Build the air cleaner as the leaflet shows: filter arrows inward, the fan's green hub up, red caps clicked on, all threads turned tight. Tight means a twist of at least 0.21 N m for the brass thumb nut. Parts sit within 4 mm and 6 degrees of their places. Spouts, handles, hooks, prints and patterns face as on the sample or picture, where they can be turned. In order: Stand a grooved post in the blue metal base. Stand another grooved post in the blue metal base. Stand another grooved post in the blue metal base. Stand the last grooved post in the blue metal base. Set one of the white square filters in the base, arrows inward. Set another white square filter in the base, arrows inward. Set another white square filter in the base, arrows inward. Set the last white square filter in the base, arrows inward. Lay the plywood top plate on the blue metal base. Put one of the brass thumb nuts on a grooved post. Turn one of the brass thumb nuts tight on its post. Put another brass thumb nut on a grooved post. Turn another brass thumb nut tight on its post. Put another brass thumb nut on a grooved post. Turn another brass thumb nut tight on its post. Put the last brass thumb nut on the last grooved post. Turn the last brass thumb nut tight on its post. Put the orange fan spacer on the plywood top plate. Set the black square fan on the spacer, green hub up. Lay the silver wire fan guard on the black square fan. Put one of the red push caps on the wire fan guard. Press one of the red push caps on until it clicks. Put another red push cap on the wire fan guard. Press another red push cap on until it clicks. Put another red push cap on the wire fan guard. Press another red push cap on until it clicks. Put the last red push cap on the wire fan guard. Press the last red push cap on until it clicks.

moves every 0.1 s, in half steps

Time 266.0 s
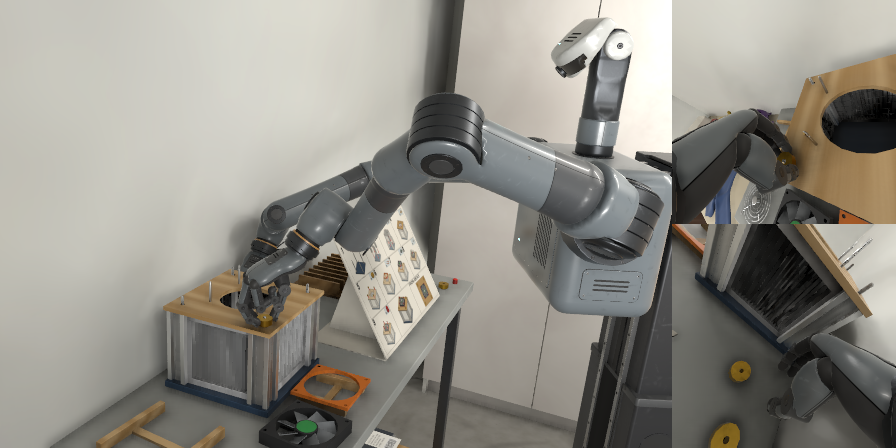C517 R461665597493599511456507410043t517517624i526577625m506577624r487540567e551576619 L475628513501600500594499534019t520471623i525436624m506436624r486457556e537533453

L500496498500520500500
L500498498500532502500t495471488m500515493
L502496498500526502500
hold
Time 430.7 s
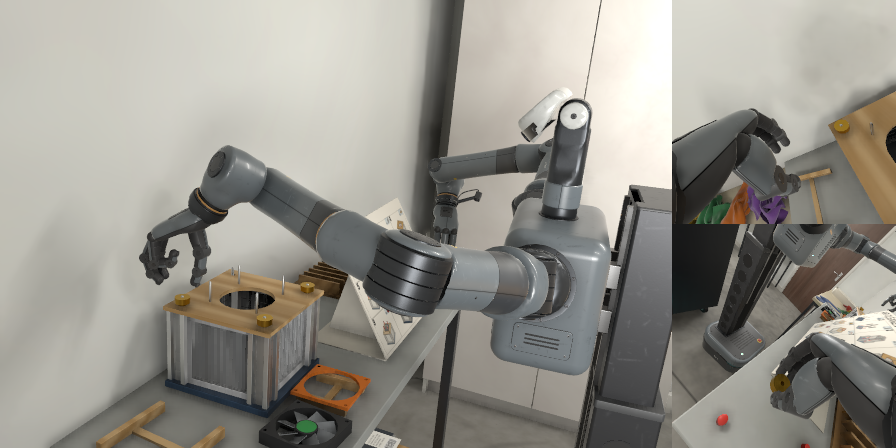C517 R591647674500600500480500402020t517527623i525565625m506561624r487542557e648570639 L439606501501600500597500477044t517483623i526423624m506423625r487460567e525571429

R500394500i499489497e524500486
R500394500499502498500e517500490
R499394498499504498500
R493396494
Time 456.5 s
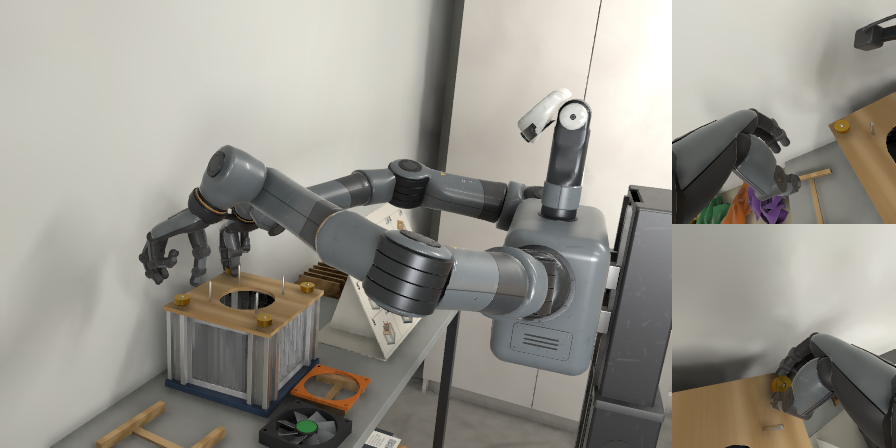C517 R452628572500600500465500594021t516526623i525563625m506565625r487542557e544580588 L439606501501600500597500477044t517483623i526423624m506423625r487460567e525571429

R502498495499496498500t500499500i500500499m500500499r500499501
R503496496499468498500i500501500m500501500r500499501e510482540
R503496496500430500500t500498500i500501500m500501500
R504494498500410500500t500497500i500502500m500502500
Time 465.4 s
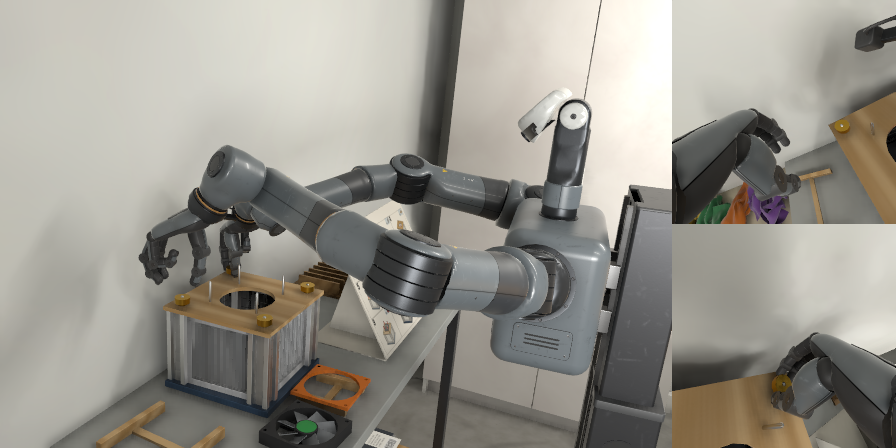C517 R453628572501600500465501594021t516527623i525565624m506565625r486542557e545577588 L439606501501600500597500477044t517483623i526423624m506423625r487460567e525571429

R500498496500496500500t500499500i500501500m500501500r500499500
R498496496500468500500i500501500r500499500
R499496498499432498500t500498500i500501500m500502500
R502496499499410498500t500497500i500502500m500501500e535478596
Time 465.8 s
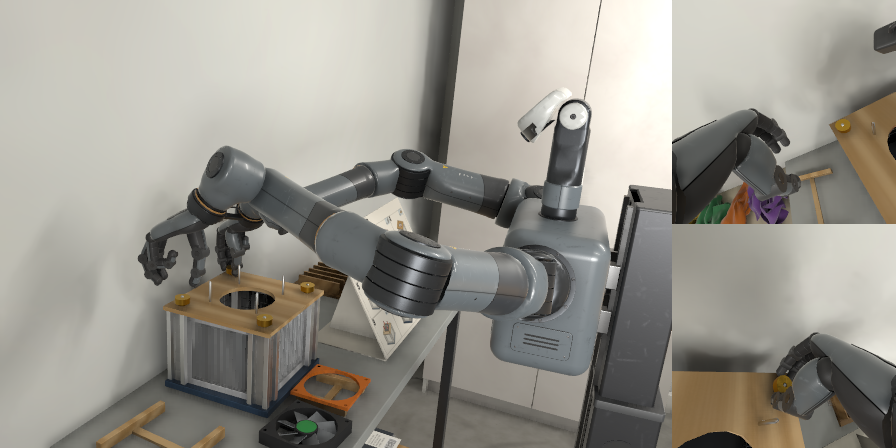C517 R452628572501600500449500586024t516526623i525566624m506568625r487542557e547575596 L439606501501600501597499477044t517483623i526423624m506423625r487460567e525571429

R505496502498404501500t500496500i500504500m500503499 L502498504
R505496502498402501500t500496500m500503499
R503498501498402501500t500498500e535508570
R501500502500402500500i500502500m500502500r500499503
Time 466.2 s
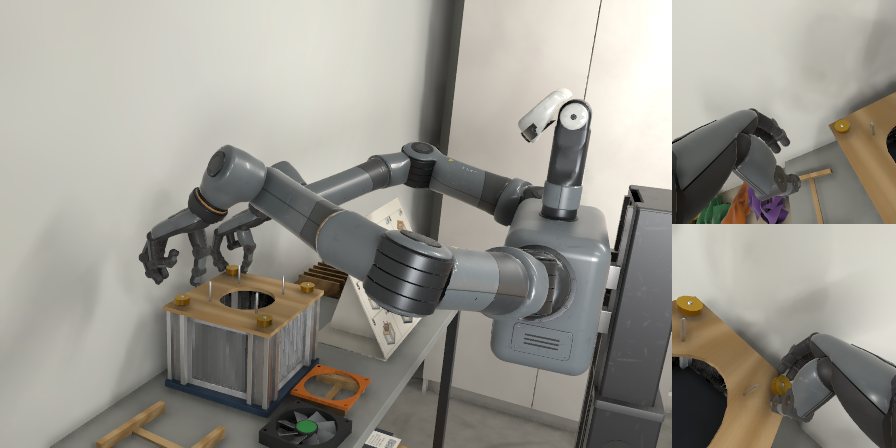C517 R453627572501600500405501530031t516522623i526570624m506570624r487542557e555574614 L439606501501600500597500477044t517483623i526423624m506423625r487460567e525571429

R501500502500404500500t501500500r500499505
R499502503497408499500r500500506
R499502503497410499500i500501500r500499506
R498502501497410499500r500499505
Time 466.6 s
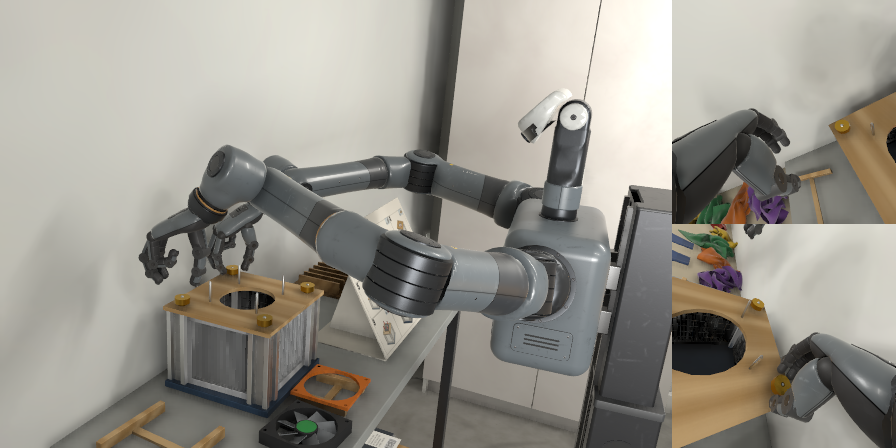C517 R453627572501600500412501453033t517522623i526571624m506572624r487541563e556580618 L439606501501600500597500477044t517483623i526423624m506423625r487460567e524571429

R499504503500410500500
R500506500500420500500r500500502
R502504499500454500500
R502500499500486500500 L502500499
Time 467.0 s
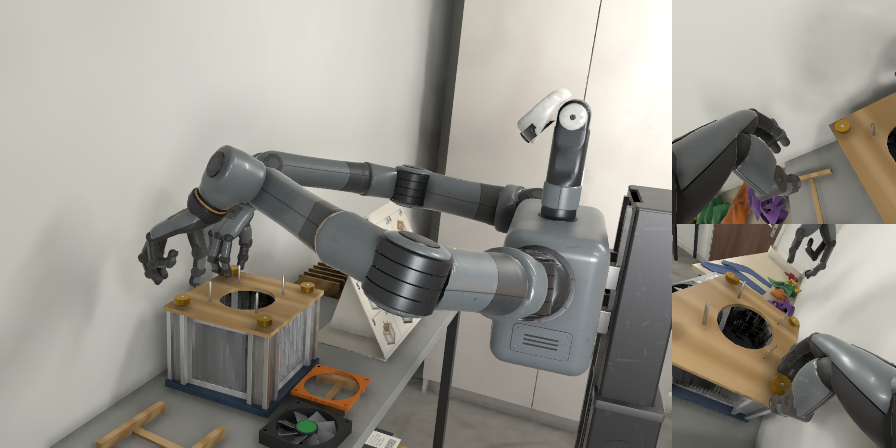C517 R453628572501600500448500415034t517522623i526572624m506572624r487540566e550586608 L439606501501600500597499477044t517483623i526423624m506423625r487460567e524571430

hold
hold
hold
Rm500499500
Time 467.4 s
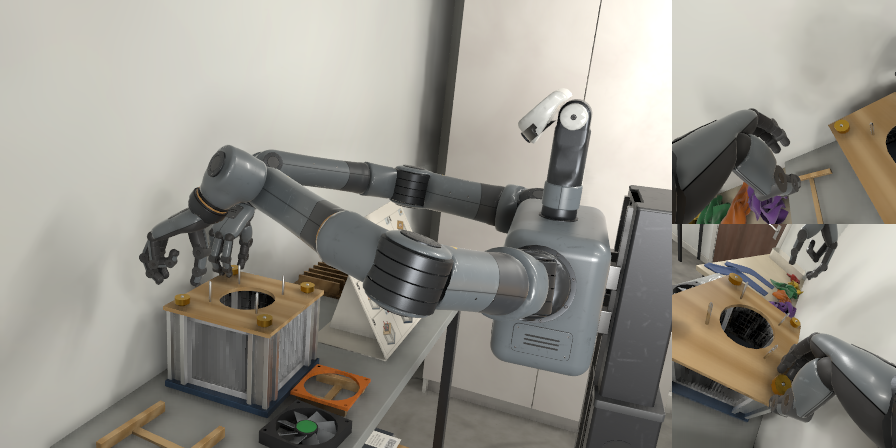C517 R453628572501600500448500415034t517522623i526572624m506572624r487540566e550586608 L439606501501600500597500477044t517483623i526423624m506423625r487460567e525571429

Rt500504500i500496500m500496500
R500500500500502500500
Rm500496500
R501500502500502500500t500503500i500496500m500496500
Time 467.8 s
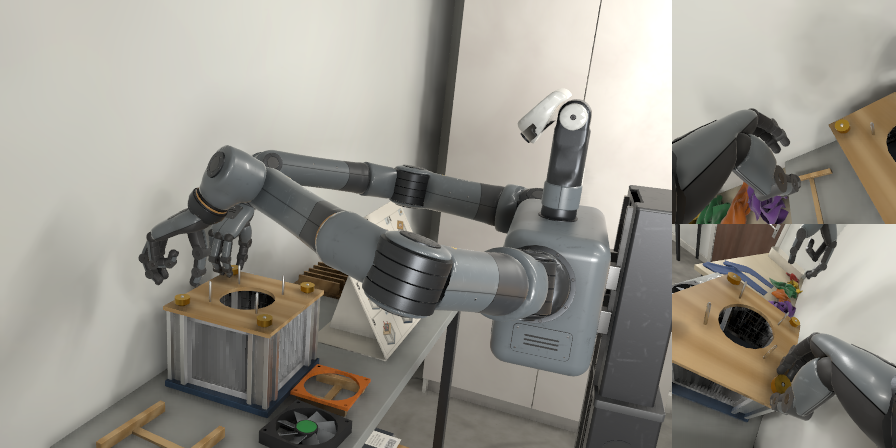C517 R453628572501600500447500415027t517525623i525568624m506568624r487540566e550586608 L439606501501600500597500477044t517483623i526423624m506423625r487460567e525571429

R500500500500508500500t500503500m500496500
R500500500500540500500t500503500i500496500m500496500
R500500500500574500500t500499500i500502500m500495500
R502500499500588500500m500495500
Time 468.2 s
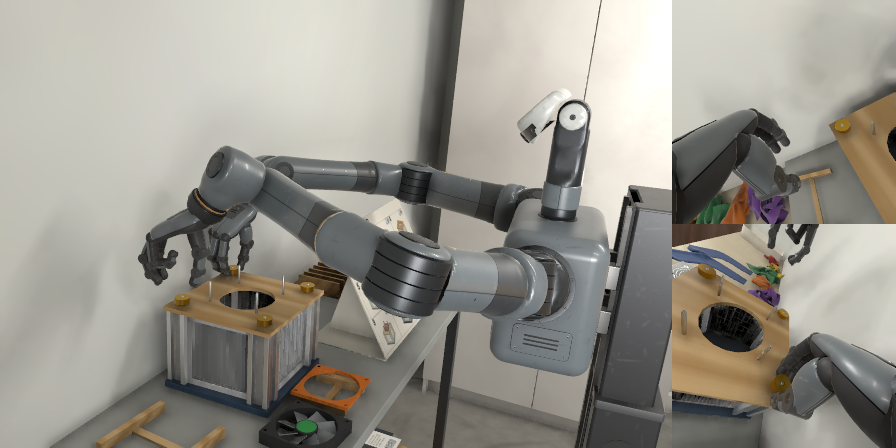C517 R453628572501600500425501434023t516525624i525566625m506564625r487540566e554585616 L439606501501600500597499477044t517483623i526423624m506423625r487460567e525572429

R503500496501590502500t501503500i500499500m500499500
R501502497501592502500t501509498i500495499m500497498r500500498
R501502497500594500500t502513497i499493499m500495497r500500497
R500500500500596500500m500493497
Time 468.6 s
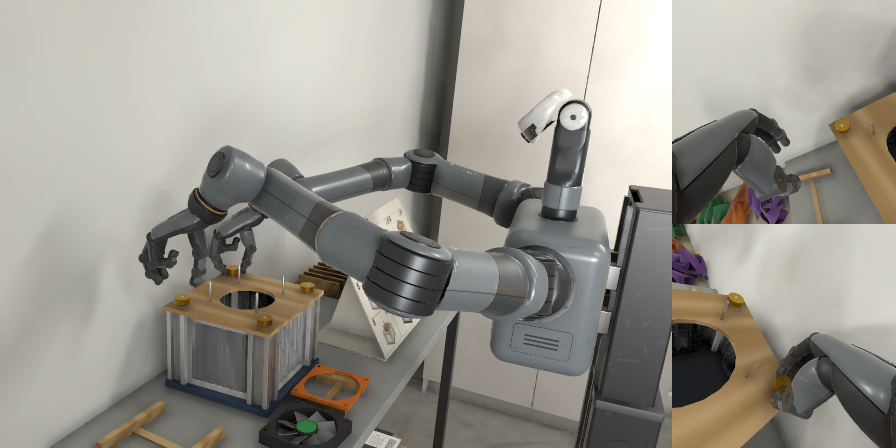C517 R453628572501600500400501497022t516527623i525565624m506566625r487540565e557578618 L439606501501600500597499477044t517483623i526423624m506423625r487460567e525572429

R500500500502598499500t501510498i500495499m500492497r500500497
R500500500502600499500r500500497
R497500499502600499500
R500500500502600499500r500500497e461504403
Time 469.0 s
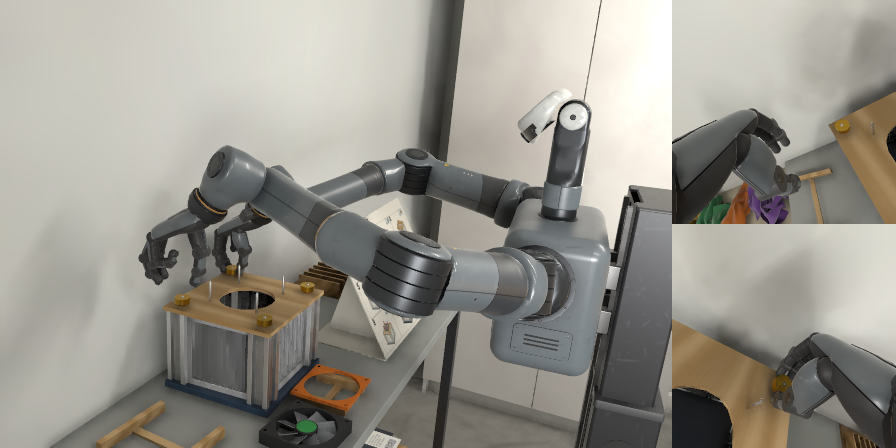C517 R453628572501600499418502557021t517527623i525564624m506565625r487540562e550577605 L439606501501600500597500477044t517483623i526423624m506423625r487460567e525571429

R500500500502598499500
R502500499502570499500
R504500498502532499500r500501498
hold
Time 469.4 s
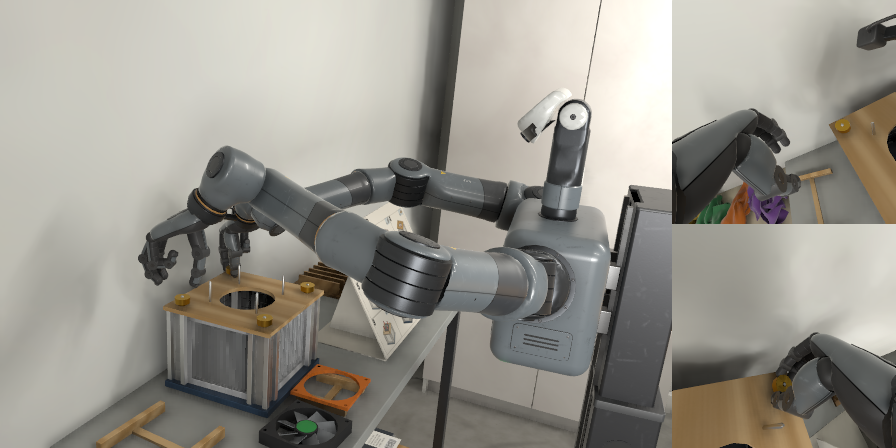C517 R452629572500600499465501594021t516527623i525564624m506565625r487541559e545580589 L439606501501600500597499477044t517483623i526423624m506423625r487460567e525571429

hold
R501498497502498499500m500493498r500501499
R501496497502490499500t500504499i500498499m500497499
R501496497500456500500t500499500i500501500m500501500r500500501
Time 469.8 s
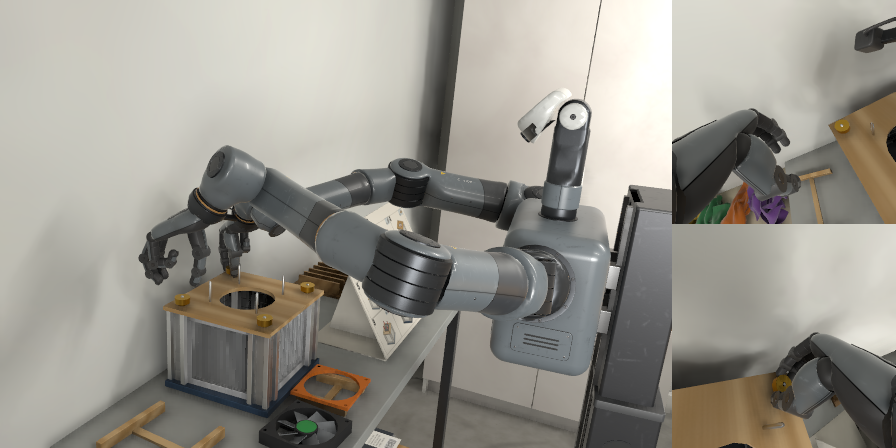C517 R452628572501600500462500593021t516527623i525565624m506565625r487542557e545579589 L439606501501600500597499477044t517483623i526423624m506423625r487460567e525571429

R501494497497422499500r500499501e525478590
R503494501497408499500t500498500i500501500m500501499
R504494500500404500500t500498500i500502500m500502500
R502496499500402500500t500496500i500503500m500504500e540504579
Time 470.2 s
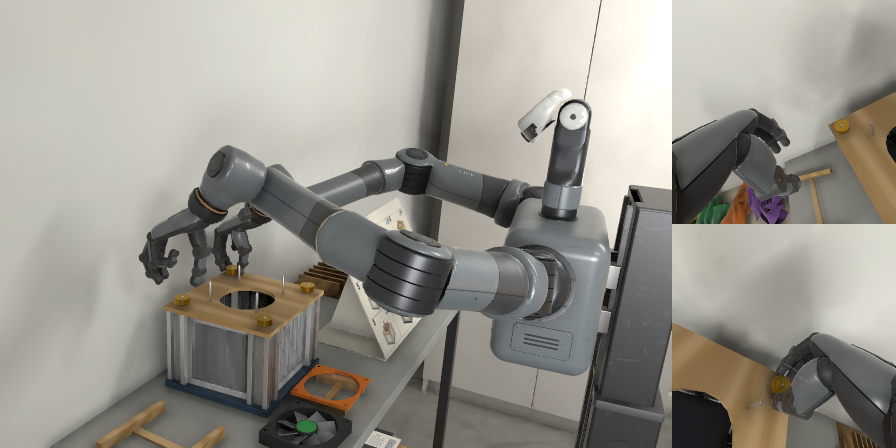C517 R453627572501600500414501551026t516525623i525567624m506568625r487541558e551577609 L439606502501600500597500477044t517483623i526423624m506423625r487460567e525571429

R501500502498400501500t500497500i500505500m500506500r500499504
R502500504498402501500m500504499r500499506
R502500504498404501500m500502500e516518530
R499502503497406499500r500500504
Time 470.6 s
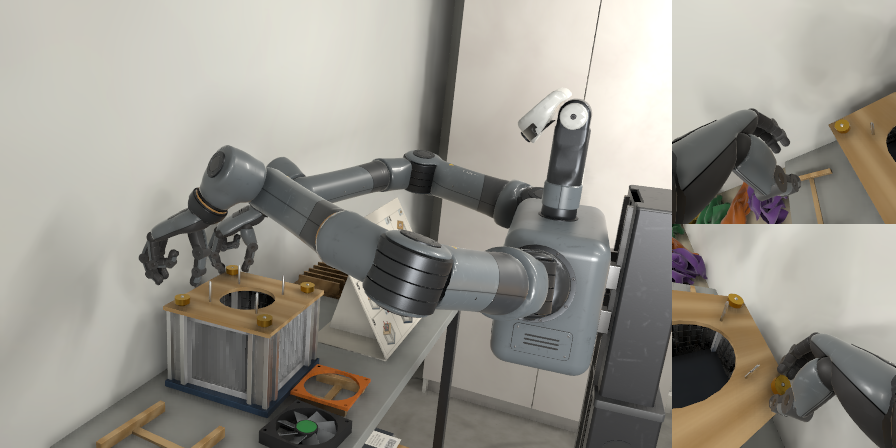C517 R453627572501600501402501479034t516522623i526572625m506573624r487540564e557580619 L439606501501600500597500477044t517483623i526423624m506423625r487460567e525571429

R497504504497408499500r500500503 L500500500
R498504501500410500500m500499500
R498504501500410500500
R500504500500434500500
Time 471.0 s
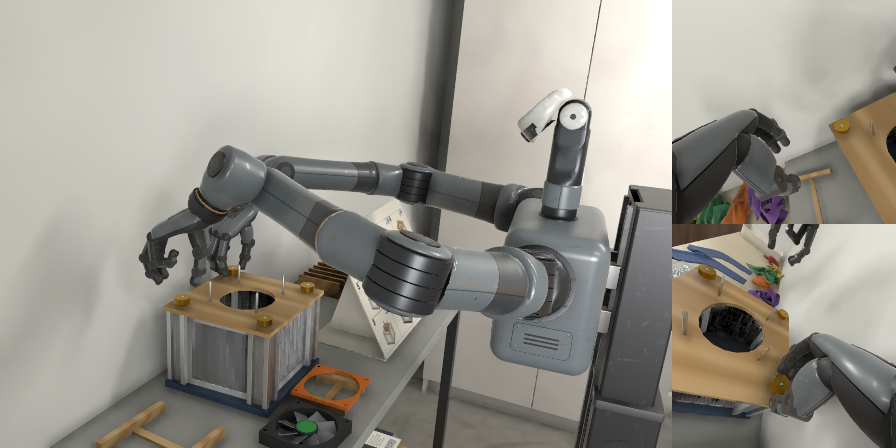C517 R453628572501600500437501422034t516522623i526572625m506572625r487540566e552586612 L439606501501600500597500477044t517483623i526423624m506423625r487460567e524571429

R502502499500468500500
hold
R503498501500500500500
hold
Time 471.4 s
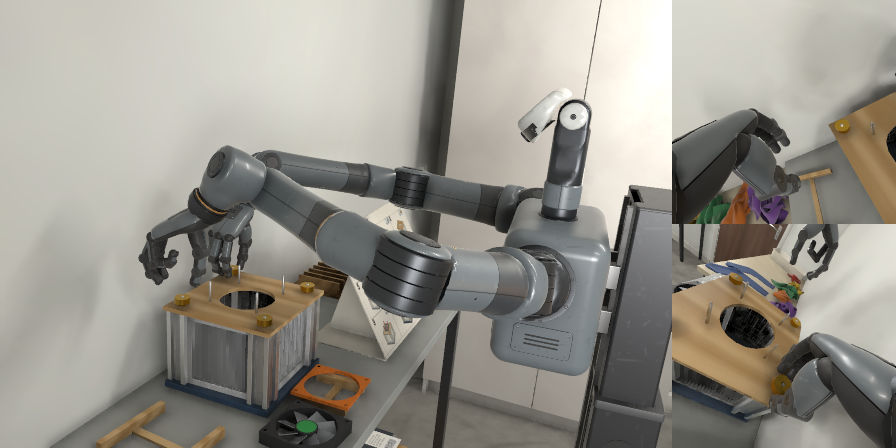C517 R453628572501600500449500414034t516522623i526572625m506572625r487540566e550587608 L439606501501600500597500477044t517483623i526423624m506423625r487460567e524571429

hold
hold
Rt500503500i500497500m500496500
R500498500500502500500t500505500i500496500m500495500
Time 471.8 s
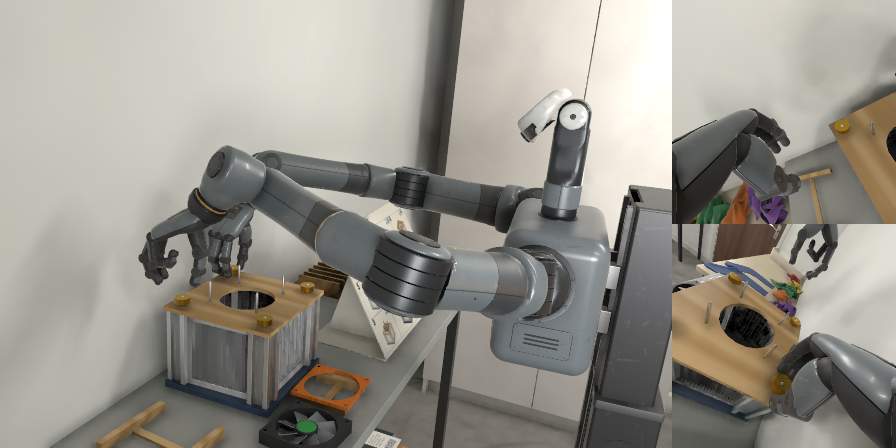C517 R453628572501600500448500414033t516522623i526572625m506571625r487540566e550587608 L439606501501600500597499477044t517483623i526423624m506423625r487460567e524571429

Ri500496500m500495500
R500500500500502500500t500504500i500496500m500495500
Rt500504500i500496500m500495500
R502500499500508500500t500499500i500495500m500495500
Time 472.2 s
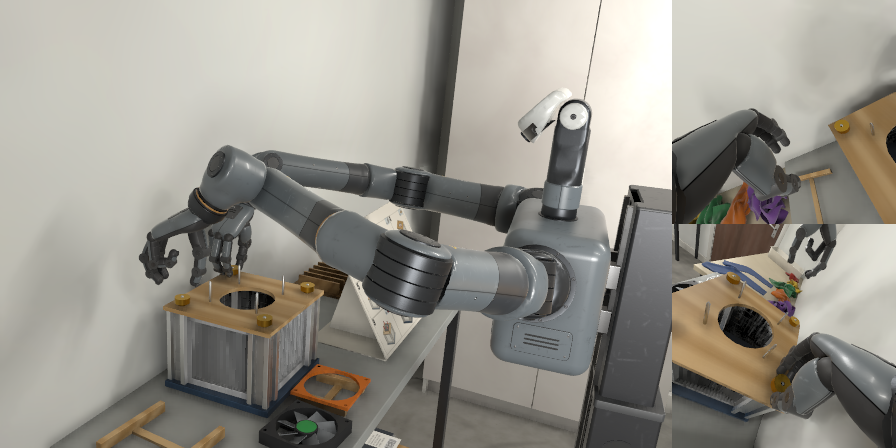C517 R453628572501600500447500415024t516526624i525567625m506565625r487540566e550587608 L439606501501600500597500477044t517483623i526423624m506423625r487460567e524571429

R500500500500540500500t501501500i500499500m500499500e522486543
R500500500502574499500t501507498i500498499m500498498r500500499
R504500500500588500500t502513497i500497499m500496498r500500497
R504500498499590503500t502513497i500496499m500495498
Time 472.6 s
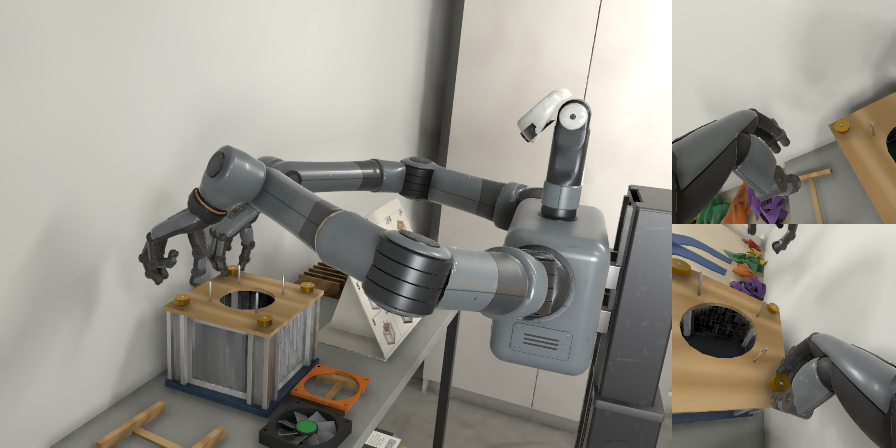C517 R453628572502600500415502448022t516527623i525566625m506564624r487540565e556582618 L439606502501600500597499477044t517483623i526423624m506423625r487460567e524571429

R502500495501592502500i500494499m500494498r500500497
R500500496500594500500r500500497
R499500494500596500500r500500497 L501500497
R499500494500598500500r500500497 L501500497
